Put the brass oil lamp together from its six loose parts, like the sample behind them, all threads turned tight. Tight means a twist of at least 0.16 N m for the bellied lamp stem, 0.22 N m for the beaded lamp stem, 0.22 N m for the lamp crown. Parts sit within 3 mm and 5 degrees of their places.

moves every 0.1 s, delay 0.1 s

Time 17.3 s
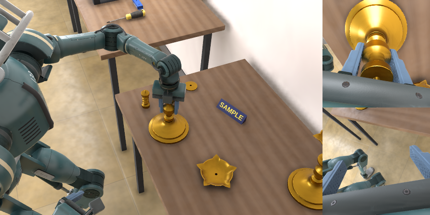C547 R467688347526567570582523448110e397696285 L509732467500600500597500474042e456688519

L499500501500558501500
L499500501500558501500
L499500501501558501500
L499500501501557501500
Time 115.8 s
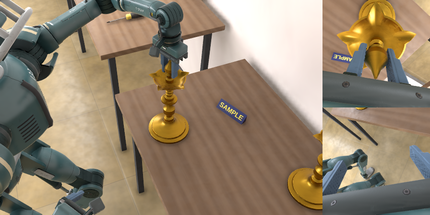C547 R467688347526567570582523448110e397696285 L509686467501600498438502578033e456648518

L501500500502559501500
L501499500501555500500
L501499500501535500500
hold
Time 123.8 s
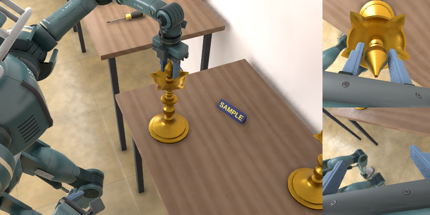C547 R467688347526567570582523448110e397696285 L509687467500600499582500443041e453638516

L500500500500441499500
L500500501500449500460
L500500500500491500500
L500500500500535500500
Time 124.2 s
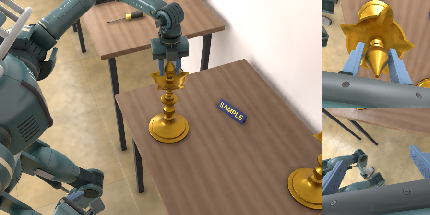C547 R467688347526567570582523448110e396696285 L509687467500600499597500523038e452635515

L500500499499555501500
L500500499500558501500e502506501
L499500499500559501500
L499500499500559501500
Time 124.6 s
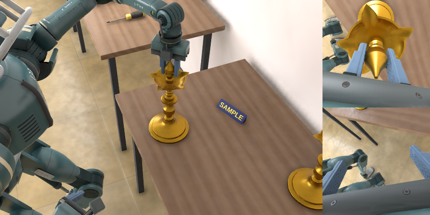C547 R467688347526567570582523448110e397696285 L510687468500600499590499457034e453637516

L499500499501559502500
L499500500501558501500
L499500500501558501500e502504500
L499500500501558501500
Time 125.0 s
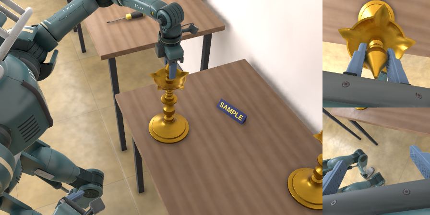C547 R468688347526567570582523448110e397696285 L510687467501600498523498403034e454641517

L499500500501559501500
L499500500501559501500
L499500501501559501500
L499499501501559501500
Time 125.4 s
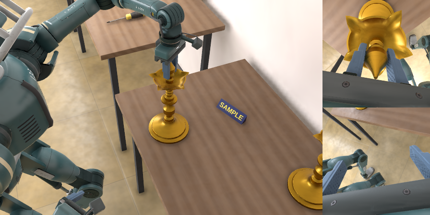C547 R467688347526567570582523448110e397696285 L510687467500600498439499421034e455644517

L499499501501558501500e501502500
L499499501500558501500
L500500501500558501500
L500500501500559501500
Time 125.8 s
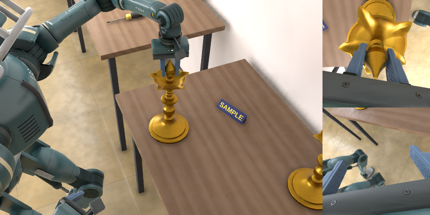C547 R467688347526567570582523448110e397696285 L509687467500600499400500498034e456646517

L500501501501559501500
L500501501501559501500e502503499
L500501501501558502500
L501501500502554502500
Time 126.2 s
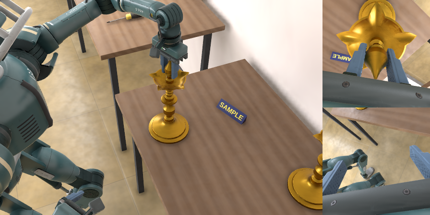C547 R467688347526567570582523448110e397696285 L509687467501600498435502576034e456648518

L501501500502534501500
hold
L501501500501503500500
hold
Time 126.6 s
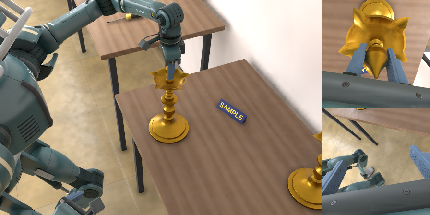C547 R467688347526567570582523448110e397696285 L509687467500600499481501598034e457650518

L501501500500502500512
hold
hold
hold
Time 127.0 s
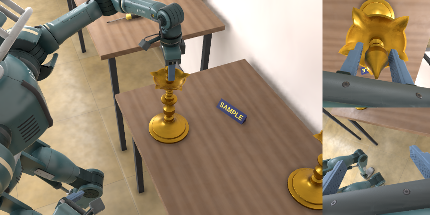C547 R467688347526567570582523448110e397696285 L509687467500600498483502598046e457650518

L500499500501499500500
L500495500500494500500
L500488500500488500500
L500479500500478500500
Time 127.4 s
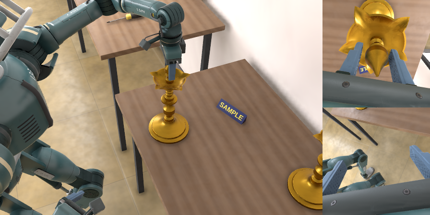C547 R467688347526567570582523448110e397696285 L509686467500600499476501597046e457649517

L500471500500469499500
L500463502500463496500e493475496
L498460507500459492500e485467500
L494469519499458489500e477477514
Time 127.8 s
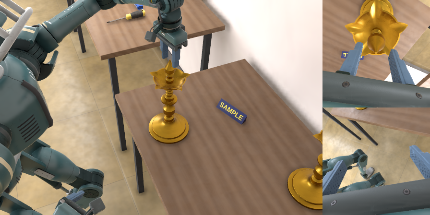C547 R468688347526567570582523448110e397696285 L509672468503600499434503575046e456642515

L489483530498459486500
L487498537496459485500
L486509538494461484500
L486515537493462484500
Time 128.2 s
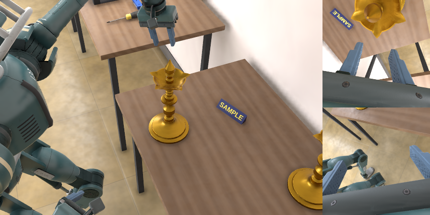C547 R467688347526567570582523448110e397696285 L504666482523597503405521521046e444638526

L486518535491462484500
L486519534488462483500
L486520534486463482500
L487520534484465482500
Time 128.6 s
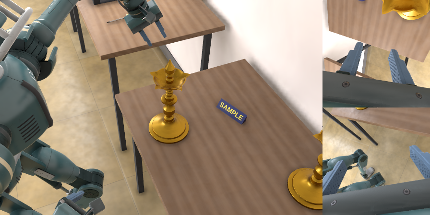C547 R467688347526567570582523448110e397696285 L498675497543590509418543462046e427648541

L487520534482466482500
L486520535480466482500
L486519534479468482500
L486519534477470481500
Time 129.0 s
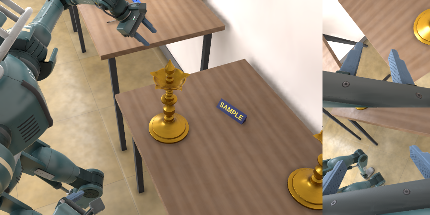C547 R467688347526567570582523448110e397696285 L492684513561579512463542417046e407664549

L486519534476471481500e446537496
L487516531478475483500
L489512525481481486500
L492509519486487490500
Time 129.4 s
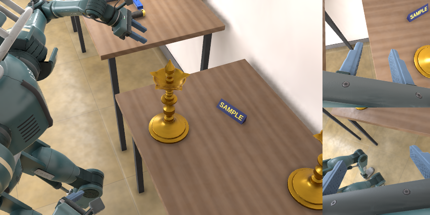C547 R467688347526567570582523448110e397696285 L486691527574565516510514401046e384679548

L495505512491491493500
L498502506495496497500
L499501502498499499500
hold
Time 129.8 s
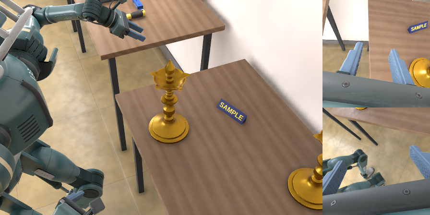C547 R467688347526567570582523448110e397696285 L484694531578560517521500402046e375685545

hold
hold
hold
hold
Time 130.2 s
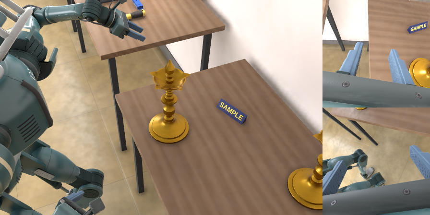C547 R467688347526567570582523448110e397696285 L484694531578560517521500402046e375685545

hold
hold
hold
hold
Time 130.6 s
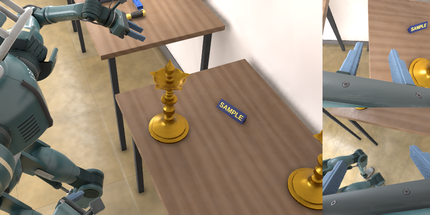C547 R467688347526567570582523448110e397696285 L484694531578560517521500402046e375685545

done
